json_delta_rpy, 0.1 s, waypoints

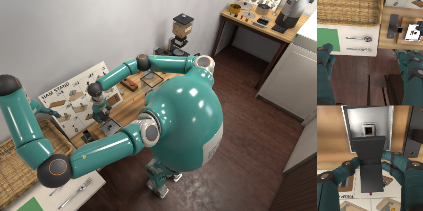R 374 210 107, 0 1 -100, 2 100 1, 34, tips 0 -26 145, 12 26 146, -12 26 146. L 333 494 380, 0 -1 -100, 0 -100 1, 126, tips 0 75 145, 12 -74 147, -12 -74 147. Base. Camera -272 512 1059, 38 -49 -79, -75 -66 4

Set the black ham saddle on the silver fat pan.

{"right": {"position": {"x": -5.9, "y": -0.2, "z": -0.8}, "rotation": {"roll": 0.1, "pitch": 0.1, "yaw": -0.7}, "grip": 0.16, "thumb": {"thumb_x": 0.0, "thumb_y": 21.4, "thumb_z": -7.8}, "index": {"index_x": 0.0, "index_y": -16.9, "index_z": -4.9}, "middle": {"middle_x": 0.0, "middle_y": -16.9, "middle_z": -4.9}}, "left": {"position": {"x": -0.5, "y": -0.1, "z": -0.1}, "rotation": {"roll": 0.2, "pitch": -0.8, "yaw": 0.0}}, "base": {"forward": 0.2, "left": 0.3, "turn_left": 0.0}}
